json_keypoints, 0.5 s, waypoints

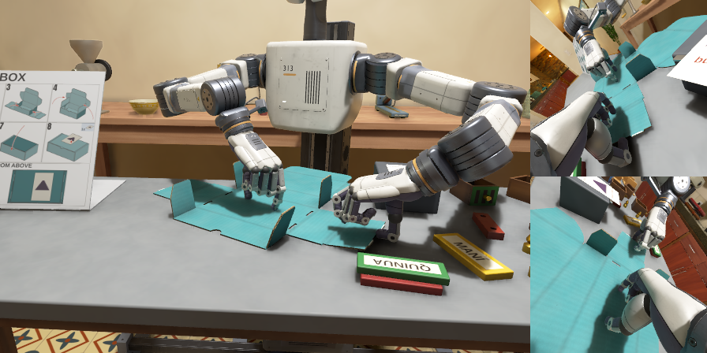R 559 105 20, -1 -8 -100, 17 98 -8, 35, tips 15 13 125, 15 83 125, 6 44 75, -10 40 66, -21 39 59. L 581 316 9, 1 -22 -98, -4 97 -22, 31, tips 16 -15 107, 16 -78 108, 6 -43 75, -10 -40 66, -22 -39 60. Base. Camera 1151 444 287, -83 -46 -31, -49 87 1
{"right": {"points": [560.2, 114.8, 139.9, 554.2, 78.0, 22.6, 563.5, 131.8, 18.0], "thumb": [15.3, 13.4, 124.6], "index": [14.9, 82.7, 125.2], "middle": [6.2, 43.6, 74.8], "ring": [-9.9, 40.0, 65.9], "little": [-21.1, 39.4, 59.4]}, "left": {"points": [580.1, 342.8, 125.5, 580.3, 341.0, 2.9, 582.5, 291.6, 14.1], "thumb": [16.3, -15.0, 107.2], "index": [15.9, -78.1, 107.6], "middle": [6.0, -43.4, 74.7], "ring": [-9.9, -39.9, 66.5], "little": [-21.5, -39.0, 59.5]}, "base": [0.0, 0.0, 0.000]}

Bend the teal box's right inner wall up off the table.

{"right": {"points": [562.1, 117.0, 122.8, 554.3, 74.3, 7.3, 564.1, 130.2, 0.1], "thumb": [15.3, 13.2, 124.5], "index": [15.8, 87.1, 125.6], "middle": [6.1, 43.2, 74.6], "ring": [-10.8, 40.1, 66.1], "little": [-20.7, 39.4, 59.4]}, "left": {"points": [582.5, 342.0, 123.0, 582.9, 335.8, 0.7, 585.0, 288.7, 12.7], "thumb": [15.7, -16.9, 106.2], "index": [15.4, -78.1, 107.2], "ring": [-10.0, -40.7, 66.5], "little": [-21.2, -38.9, 58.9]}, "base": [0.1, 0.0, 0.000]}
